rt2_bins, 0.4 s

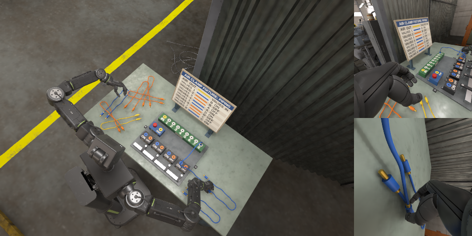R 525 -428 2, 0 -59 -81, 100 1 0, 14, tips 8 20 104, 13 54 105, 6 38 54, -9 34 49, -19 34 44. L 372 422 282, -15 -55 -82, -97 26 0, 24, tips 13 -21 104, 18 -58 105, 3 -58 105, -10 -58 102, -23 -60 92. Base. Camera 85 -353 1652, 32 28 -90, 79 -61 10

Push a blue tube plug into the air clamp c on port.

0 128 128 128 128 128 128 221 130 131 128 128 126 128 127 127 131 128 128 132 127 129 129 128 128 128 128 128 128 178 128 128 128 128 128 128 128 128 128 128 128 128 128 128 128 128 128 128
